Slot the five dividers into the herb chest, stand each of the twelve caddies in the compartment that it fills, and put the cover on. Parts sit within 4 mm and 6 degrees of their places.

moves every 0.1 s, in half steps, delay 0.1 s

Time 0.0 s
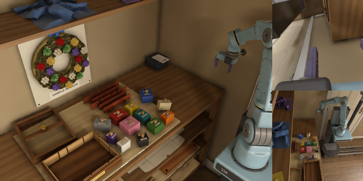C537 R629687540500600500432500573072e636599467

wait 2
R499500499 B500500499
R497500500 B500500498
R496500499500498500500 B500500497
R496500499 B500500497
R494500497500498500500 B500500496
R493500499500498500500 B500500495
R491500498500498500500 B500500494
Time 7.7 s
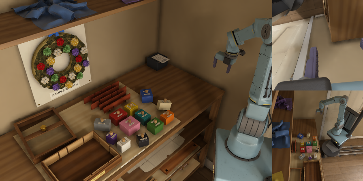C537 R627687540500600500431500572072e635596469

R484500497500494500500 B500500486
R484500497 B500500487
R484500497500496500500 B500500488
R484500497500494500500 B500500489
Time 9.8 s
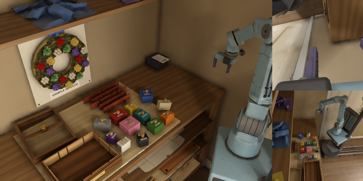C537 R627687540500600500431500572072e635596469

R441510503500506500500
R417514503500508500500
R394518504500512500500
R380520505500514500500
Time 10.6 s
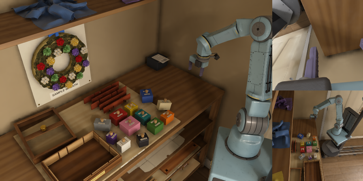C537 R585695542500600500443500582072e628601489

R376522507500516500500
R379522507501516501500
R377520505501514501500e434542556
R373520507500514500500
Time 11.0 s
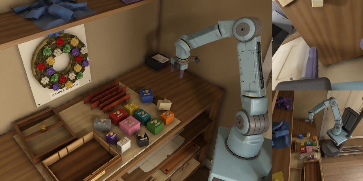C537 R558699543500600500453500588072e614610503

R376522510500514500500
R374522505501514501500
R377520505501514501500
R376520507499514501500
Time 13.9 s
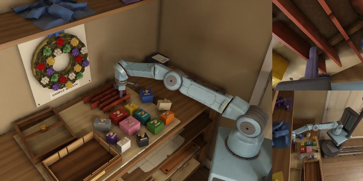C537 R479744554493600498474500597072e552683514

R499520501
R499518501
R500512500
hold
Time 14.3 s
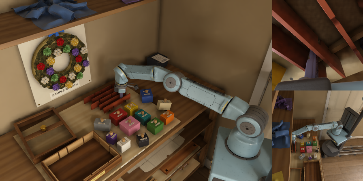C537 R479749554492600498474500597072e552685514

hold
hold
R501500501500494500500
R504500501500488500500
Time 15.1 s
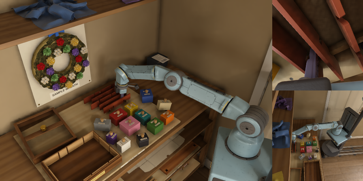C537 R480749555492600497462499593072e553684515

R532502518503494494500
R541502523503492494500
R541502526501490493500
R540502525501490493500e522490523
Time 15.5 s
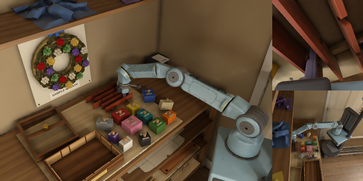C537 R485749557495600499462499593072e556678518

R538502523501490493500
R538502523
R535500521500488494500
R529500518500488494500
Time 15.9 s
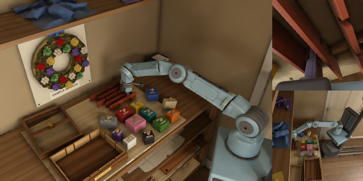C537 R489749560497600501463498593072e559676520

R521500513
hold
hold
hold
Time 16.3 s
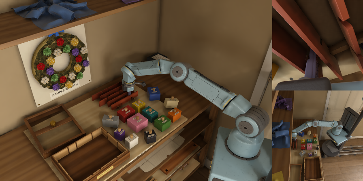C537 R492749561498600501463498593072e561674522

R515500508
R522500512
R535500518
R545500524
R550500528498486496500
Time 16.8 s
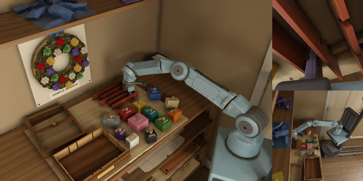C537 R494749562498600501463498593072e564671524

R553500531
R557500532
R557500532
R555500531
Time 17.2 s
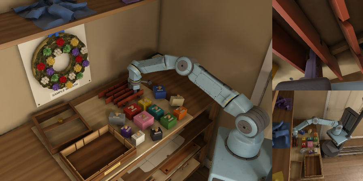C537 R503749567498600501464498593072e570667528

R555500531
R558500531
R558500531
R557500532497484495500
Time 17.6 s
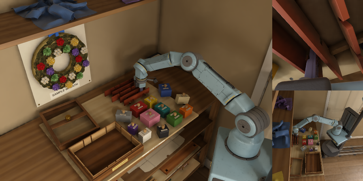C537 R513749572498600501464498593072e577663531

R555500531
R557500530
R558500528
R552500525
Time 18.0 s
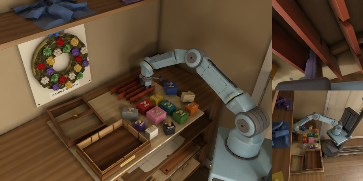C537 R522749577498600501465498593072e583660534

R547498523
R536498519
R529498515497484495500
R517498508497494495500
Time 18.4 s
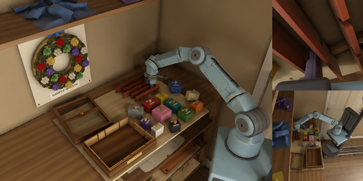C537 R528749581498600501465498594072e587659536

R507496501497502495500
R500490497498512496500
R496482496500514497500
R496466496499510499500
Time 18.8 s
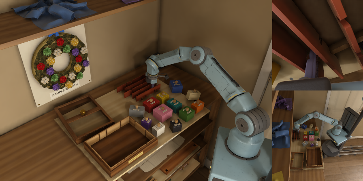C537 R529748581500600501472499596072e586658535

R499454499
R500450500
R500458500
R500474500
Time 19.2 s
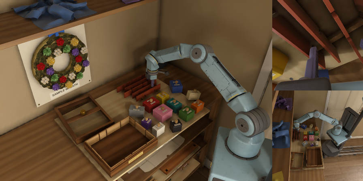C537 R529739580500600500475500597072e586654533

hold
hold
hold
R490502499500492500460
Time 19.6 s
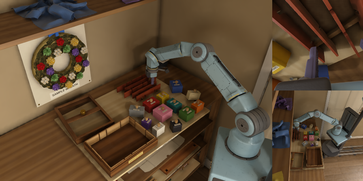C537 R529736580500600500475500597072e587653532

R479502500500484500460
R462502501500472500460
R449504503500462500460
R444504503501458501463
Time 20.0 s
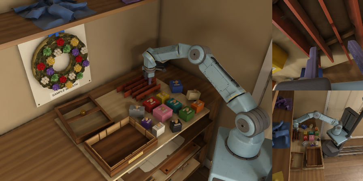C537 R521737581500600500456500590038e581659532

R446504503501458501500
R458502502500468500500
R470504500500480500500
R489502501500490500500
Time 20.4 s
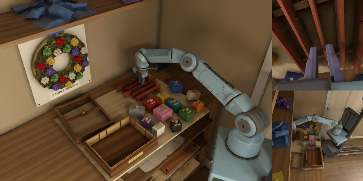C537 R512737581500600500437500578015e575666531

hold
R500500500
hold
R500502500
R499510501
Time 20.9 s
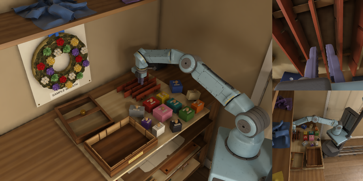C537 R512738581500600500435500576015e573668531

R499520501
R499526501
R499528501
R497522503
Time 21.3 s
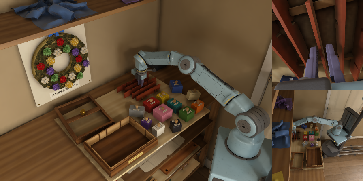C537 R511743581500600500435500576015e573671531

R496516504
R497508503
hold
hold
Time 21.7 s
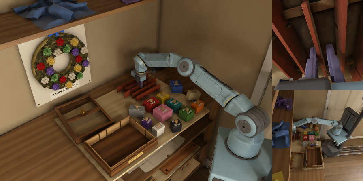C537 R511745582500600500435500576015e572674531

hold
R500500500500500500485
hold
hold
hold
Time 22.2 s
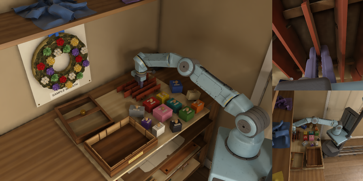C537 R511745582500600500435500576005e572674531

hold
hold
R500492500
R500480500
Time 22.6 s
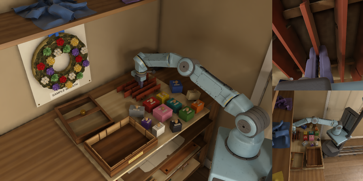C537 R511745582500600500435500576003e572673531

R500460500
R500442500
R496428486501510501500e511454494
R488424462501530501500e512436484
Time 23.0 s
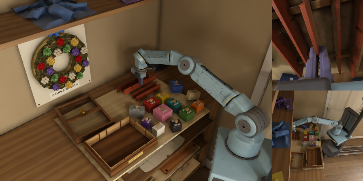C537 R511737582500600500435500576003e572670530

R483440439500548500500e501426466
R475464423499562501500e492428452
R473482416500568503500
R473492414500572503500
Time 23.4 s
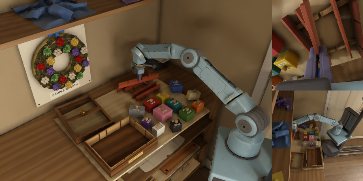C537 R506724568499600501469499595003e572651521

R473496411500574503500
R473500411497572503500
R473500414497572503500
R471500412497572503500
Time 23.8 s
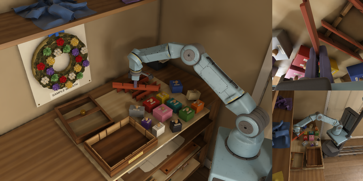C537 R500723549497600502523499597003e569642510

R471500410499572504500
R473498411499574504500
R473498414497572503500
R471500412496572504500
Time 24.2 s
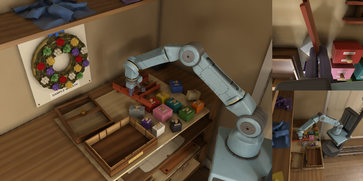C537 R494723530495600503571501571003e564636497

R471500412496572504500
R473500414496572504500
R470500411496572504500e480492439
R471498412496570504500
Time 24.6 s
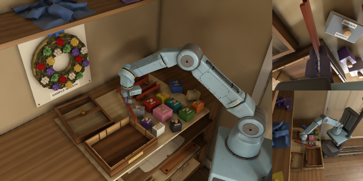C537 R487723510493600504597506524003e559633483

R471498412495572503500
R471500412495572503500
R473502414495570506500
R473502411495572506500
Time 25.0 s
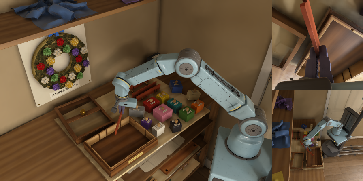C537 R482723494493600504597508478003e555633472

R474504418495568506500
R476510428496560504500
R483514447497544503500
R488520465497528503500
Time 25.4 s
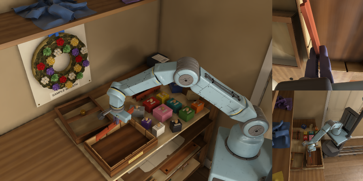C537 R476724474491599505571510430003e551636455

R495516485497514503500
R498506496
R500502497500502500500
R500500500
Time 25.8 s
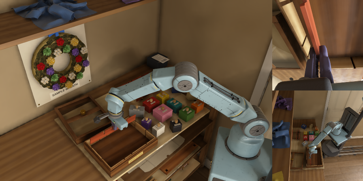C537 R474727471490599505564510424003e550637453

hold
R500506500
R499518499
R500520497497500500500
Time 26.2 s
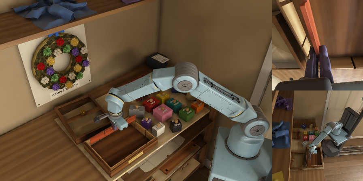C537 R474728471490599505564510424003e550638453

R500514497499502501500
R503508497
R501508496497504503500
R501506499496504502500
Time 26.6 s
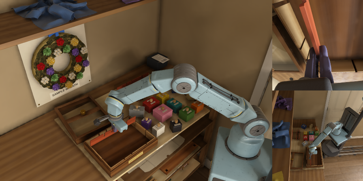C537 R475730471490599506563511423003e549639452

R503506503496502499500
R504506504497500495500
R504506504500500494500
R504506501504500496500
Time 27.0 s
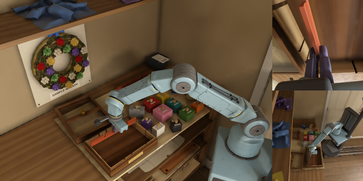C537 R475732471492600504563508423003e548640454

R504506498504498496500
R505508497
R508508497503496494500
R507510495
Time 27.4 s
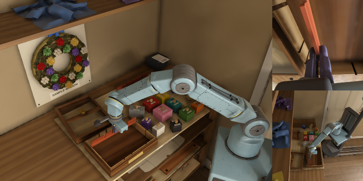C537 R475732471492600505564509424003e548639453

R503512500500500492500
R497508500494500492500
R494508500490502491500
R494504500490502493500
